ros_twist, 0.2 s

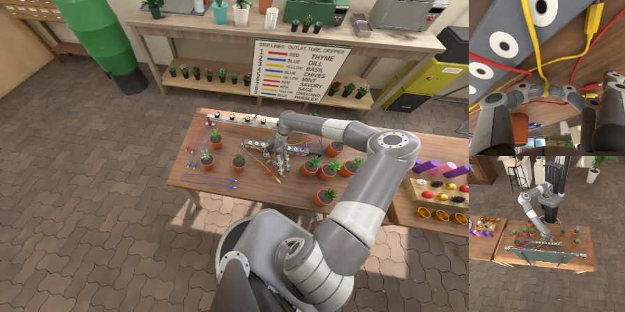R 478 269 18, -34 -3 -94, -26 -96 13, 6, tips 0 -17 159, 30 110 169, 0 12 161, -30 109 169. Base. Head 35 61. Camera -5 195 857, 40 28 -87, 57 -82 0

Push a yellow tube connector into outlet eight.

twist: {linear: {x: 0.001, y: 0.001, z: 0.140}, angular: {x: -0.06, y: -0.18, z: -0.09}}
gripper: {position: 0.000}
thumb: {thumb_x: 0.000, thumb_y: 0.000, thumb_z: 0.000}
index: {index_x: 0.000, index_y: -0.008, index_z: 0.006}
middle: {middle_x: 0.000, middle_y: 0.000, middle_z: 0.000}
ring: {ring_x: 0.000, ring_y: -0.010, ring_z: 0.006}
cmd_vel: {linear: {x: 0.000, y: 0.000}, angular: {z: 0.00}}
head: {pan: 0.00, tilt: 0.00}
